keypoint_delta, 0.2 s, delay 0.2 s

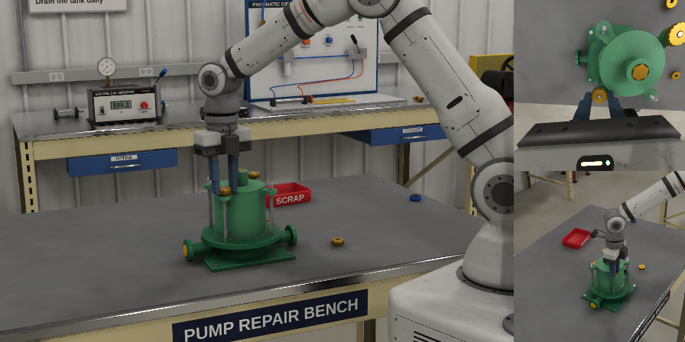R -75 371 1448, 1 100 0, 87 -1 50, 29. Camera 544, -1 23 97, 100 2 0

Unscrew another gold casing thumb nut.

R496499501539500488461500516
